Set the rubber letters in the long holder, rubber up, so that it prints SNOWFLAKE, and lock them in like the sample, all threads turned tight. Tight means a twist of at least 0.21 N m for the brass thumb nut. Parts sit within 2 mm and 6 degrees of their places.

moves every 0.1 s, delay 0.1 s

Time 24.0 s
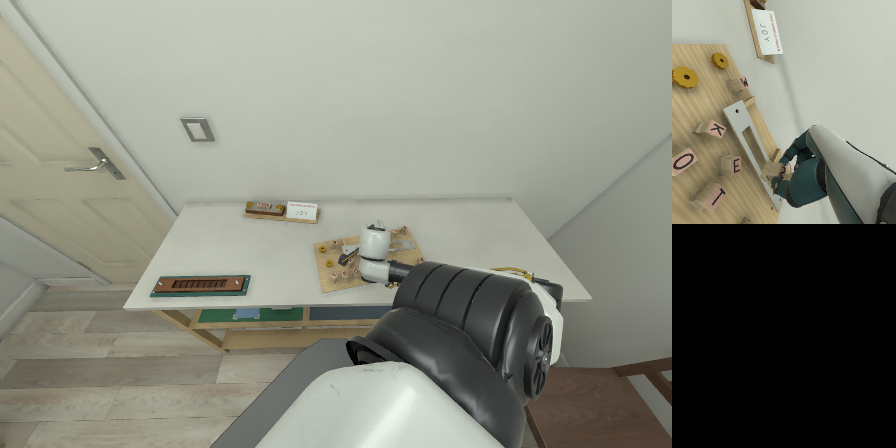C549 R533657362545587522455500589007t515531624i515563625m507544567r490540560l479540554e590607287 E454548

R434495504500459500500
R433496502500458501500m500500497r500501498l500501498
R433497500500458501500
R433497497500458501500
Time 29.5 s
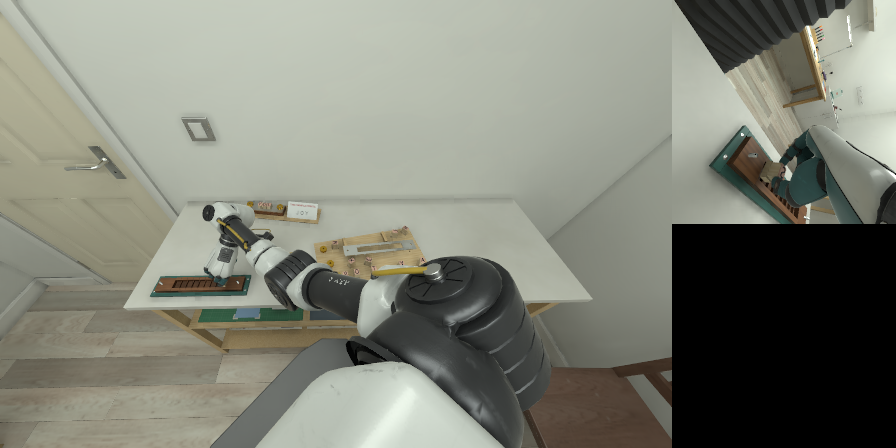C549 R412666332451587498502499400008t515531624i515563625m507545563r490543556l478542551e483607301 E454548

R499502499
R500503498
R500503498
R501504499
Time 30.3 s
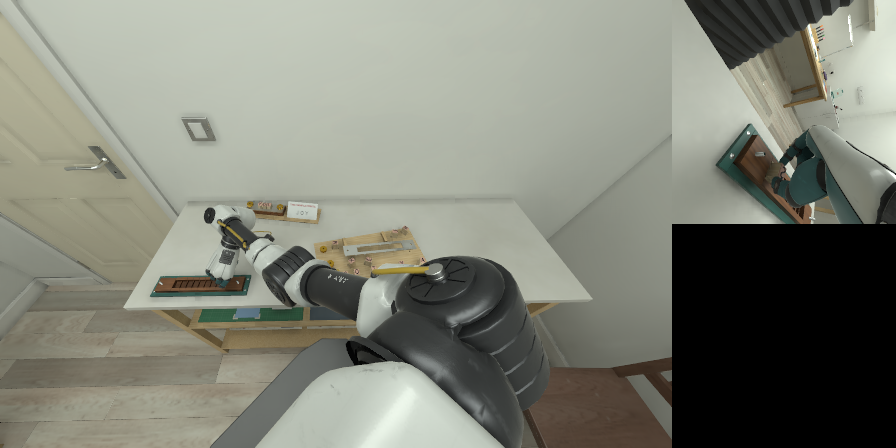C549 R412670333451587498502499400008t515531624i515563625m507545563r490543556l478542551e482605302 E454548

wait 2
Rt501506499i501494499
R500498499t500501500i500499500
R500497499t500498500i500502500
R500495499t500496500i500504500
R500487499t500492500i500507500m500500502r500499502l500499501
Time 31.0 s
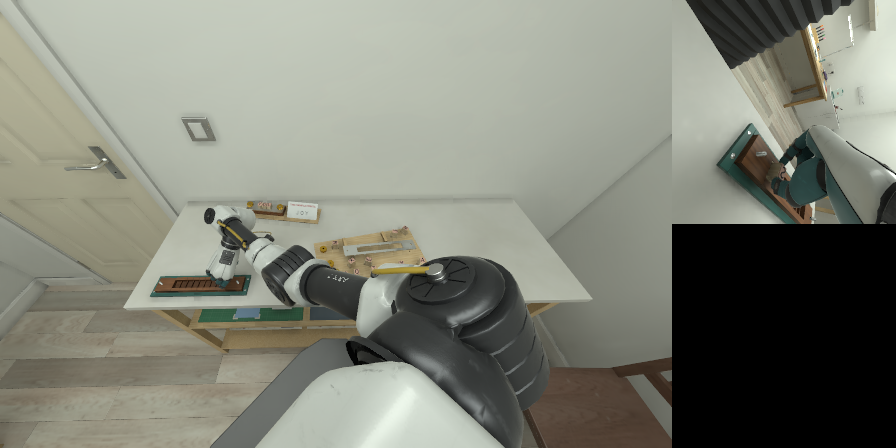C549 R412670333451587498502499400010t515530625i515565625m507545563r490543556l478542551e482605302 E454548

R500477498m500499506r500498504l500498504
R500469498i500503500m500498507r500497505l501497504
R500468498m499499507r500499506l501499505
R500473499m499500505
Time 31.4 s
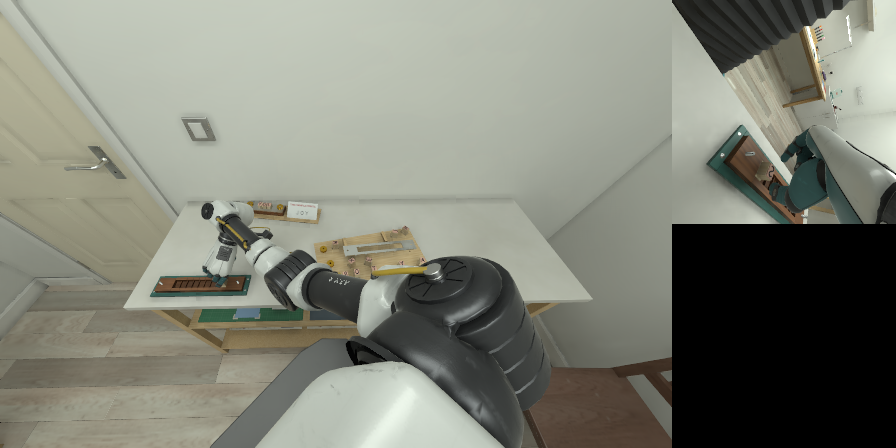C549 R412663333451587498502499400020t515523624i515571625m507544568r490541560l478540554e484608300 E454548

R500482498m500500502r500501503l500500503
R500490498m500500502r500500502
Rl500500502
Rr500499501
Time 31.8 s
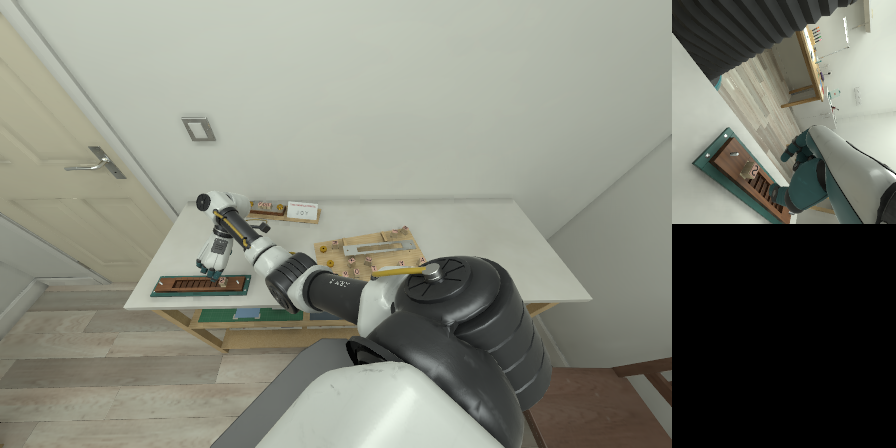C549 R412655333451587498502499400020t515522624i515572626m506543573r490541565l478539558e484608300 E454548

Rm500501501r500499501l501500501
hold
B501502504
B502508515
B504517532
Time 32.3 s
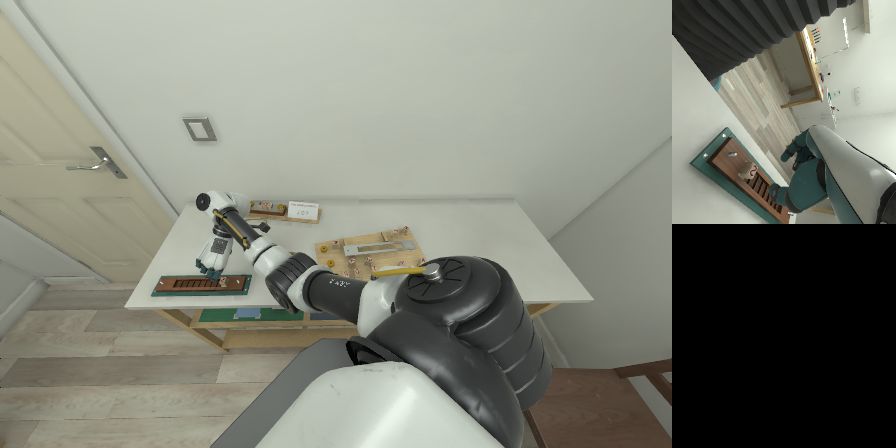C549 R412655332451587498502499400020t515522624i515572626m506544574r490540566l479539560e483608299 E454548

B505526548
B506532560
B507537568
B508538570
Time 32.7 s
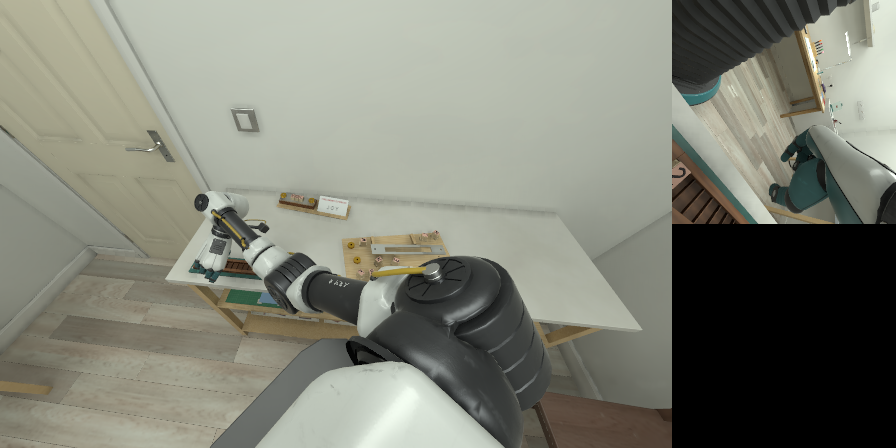C549 R411656332452587498502499400020t515522624i515572626m506544574r490540566l479539560e483608299 E454548

R503498500 B507537569
B506534564
B505527552
B504519537
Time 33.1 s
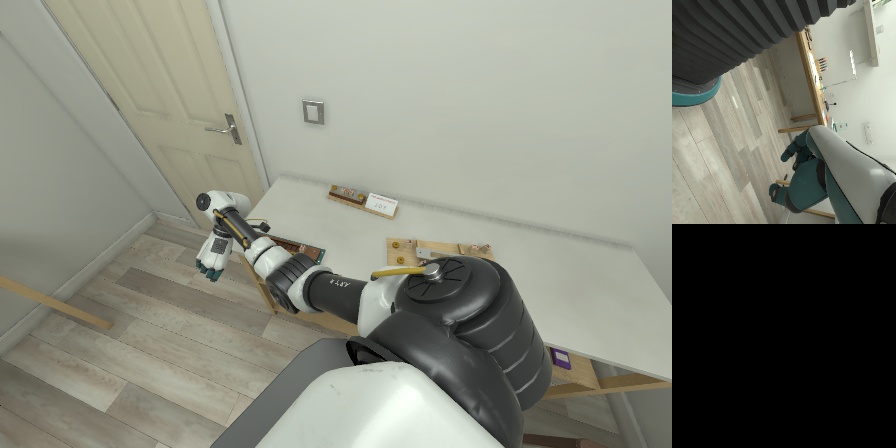C549 R413656333452588498502499400020t515522624i515572626m506544574r490540566l479539560e488608301 E454548

B503510520
hold
hold
hold
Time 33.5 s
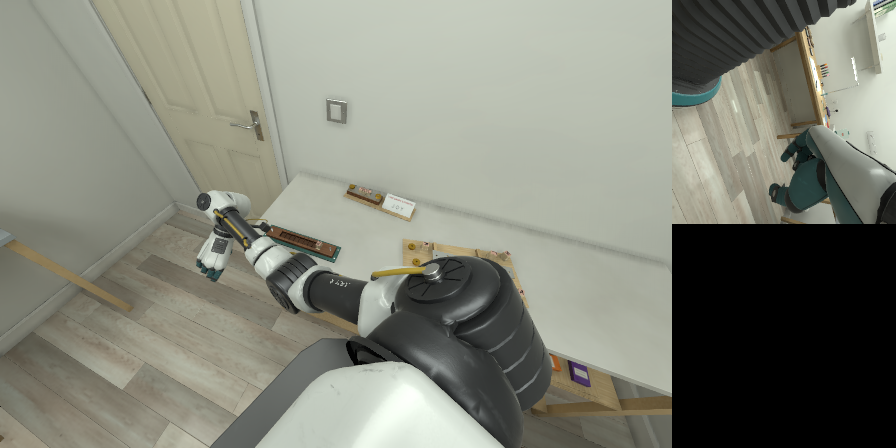C549 R413656333452588498502499400020t515522624i515572626m506544574r490540566l479539560e485609300 E454548

hold
hold
R501499498
R514499502500501500500
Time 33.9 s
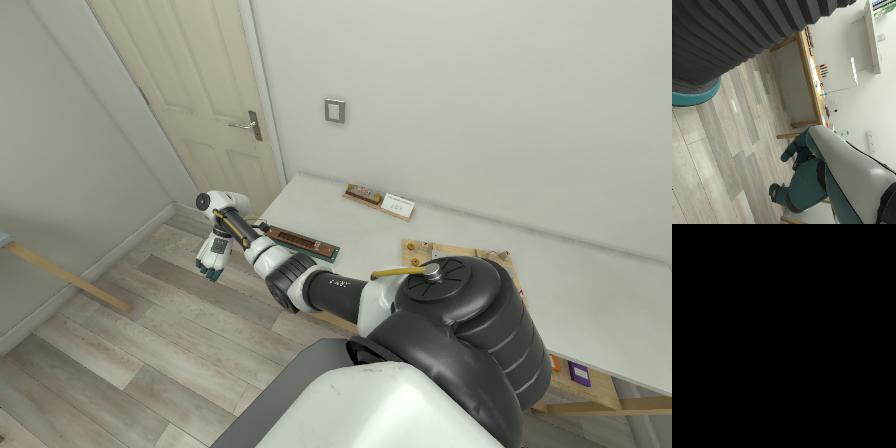C549 R412655332451587498502499400020t515522624i515572626m506544574r490540566l479539560e484608300 E454548

R530499506500504500500
R548499511500511500500
R560500514500517499500
R568500516500525499500
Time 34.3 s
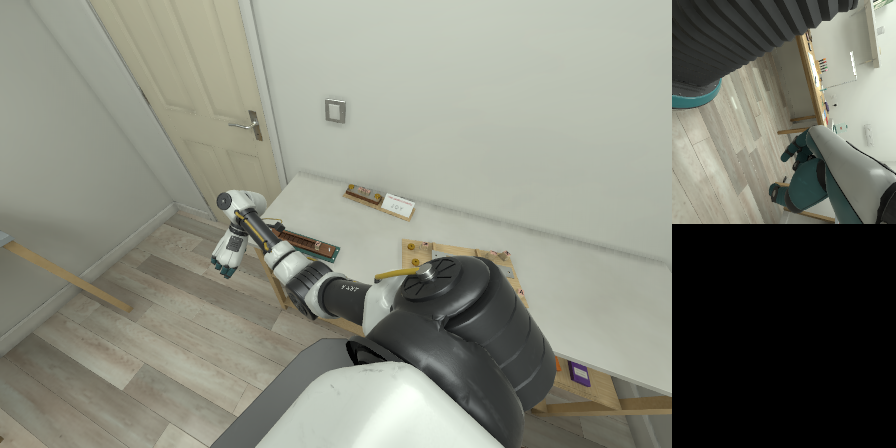C549 R425656336452588503493499400020t515522624i515572626m506544574r490540566l479539560e493615299 E454548

R569499516500533498500
R570498516499541498500
R569497517498546498500
R568497517498550499500
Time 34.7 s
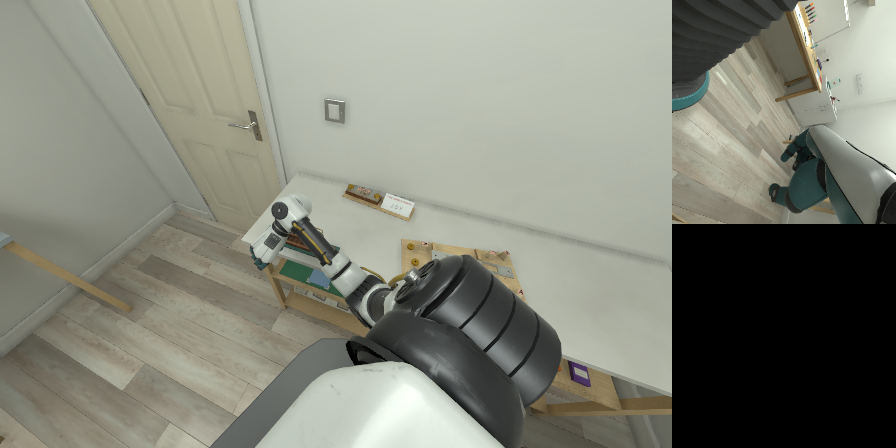C549 R452656344460589523450500414020t515522624i515572626m506544574r490540566l479539560e525628297 E454548

R566497517498552499500
R560496515499551500500
R553496515499549500500
R548496514499548500500
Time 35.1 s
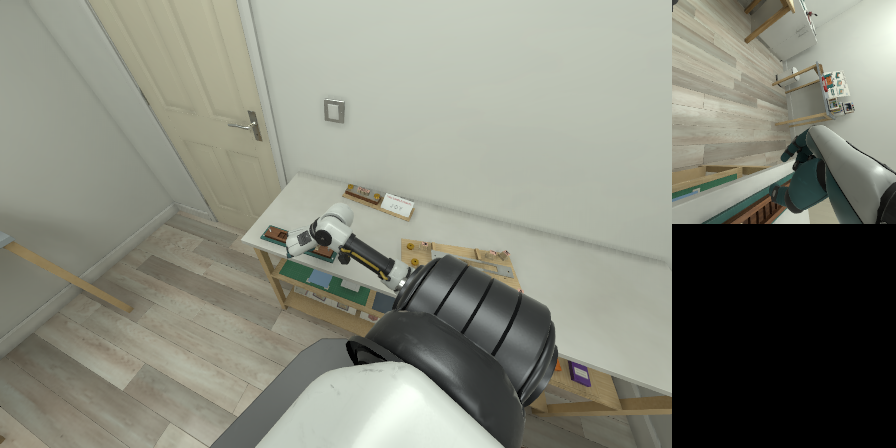C549 R477655351484590540407500464020t515522624i515572626m506544574r490540566l479539560e562623294 E454548

R545497514498546500500
R546498514499547500500
R547498515499548500500
R549498515499551501500
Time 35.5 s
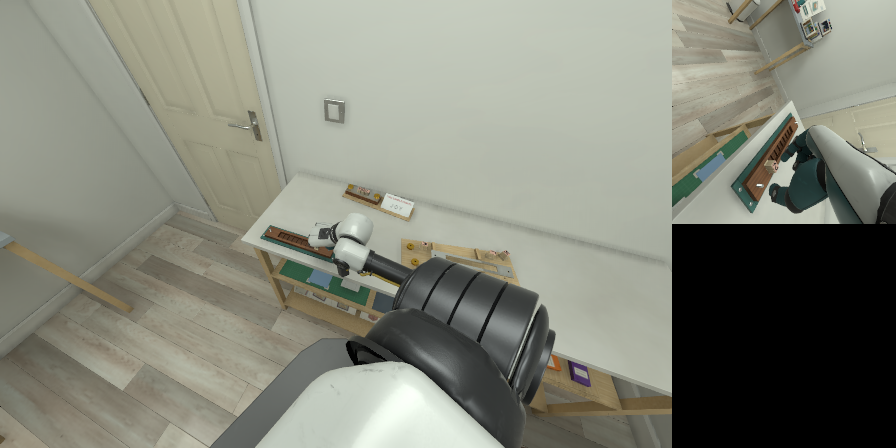C549 R496655357510592539403500525020t515522624i515572626m506544574r490540566l479539560e578617288 E454548

R552498516499554501500
R555499516499557501500
R556498516499558501500
R557499515499559502500
